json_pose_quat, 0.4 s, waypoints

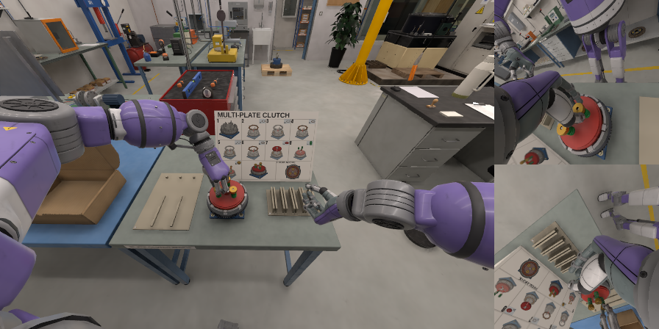R 411 -91 1021, 75 57 -33, -36 -6 -93, 14, tips 14 23 124, 24 50 125, 7 52 125, -10 43 56. L 391 200 985, 0 -1 -100, 58 81 0, 18, tips 15 -29 124, 24 -62 126, 6 -62 125, -10 -43 56. Base. Head 14 45. Camera 82 20 1438, 69 17 -70, 24 -97 0
{"right": {"position": [0.411, -0.091, 1.021], "rotation": [0.541, -0.696, 0.423, -0.212], "gripper": 0.014, "thumb": [0.014, 0.023, 0.124], "index": [0.024, 0.050, 0.125], "middle": [0.007, 0.052, 0.125], "ring": [-0.010, 0.043, 0.056]}, "left": {"position": [0.391, 0.200, 0.985], "rotation": [0.003, 0.306, 0.952, -0.002], "gripper": 0.018, "thumb": [0.015, -0.029, 0.124], "index": [0.024, -0.062, 0.126], "middle": [0.006, -0.062, 0.125], "ring": [-0.010, -0.043, 0.056]}, "base": [0.000, 0.000, 0.000], "head": [0.240, 0.779]}

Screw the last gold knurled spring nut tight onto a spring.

{"right": {"position": [0.410, -0.091, 1.021], "rotation": [0.541, -0.695, 0.423, -0.211], "thumb": [0.013, 0.023, 0.124], "index": [0.024, 0.050, 0.126]}, "left": {"position": [0.390, 0.200, 0.985], "rotation": [0.001, 0.687, 0.726, 0.000], "gripper": 0.003, "thumb": [0.016, -0.048, 0.118], "index": [0.022, -0.052, 0.122], "middle": [0.006, -0.053, 0.122]}}
